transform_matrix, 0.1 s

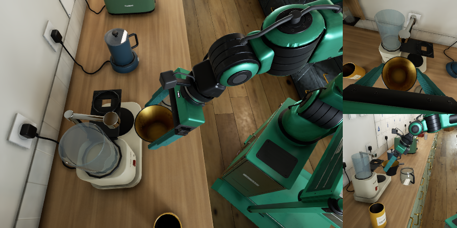R 628 440 223, 39 45 -81, 76 -65 0, 109. Camera 445 554 697, 31 -33 -89, -75 -66 -2
matrix: 0.528 0.757 0.385 0.628 0.608 -0.654 0.450 0.440 0.593 -0.003 -0.806 0.223; gripper: 0.109

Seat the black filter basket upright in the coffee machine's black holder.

matrix: 0.527 0.756 0.388 0.668 0.607 -0.655 0.450 0.421 0.594 -0.002 -0.804 0.248; gripper: 0.095
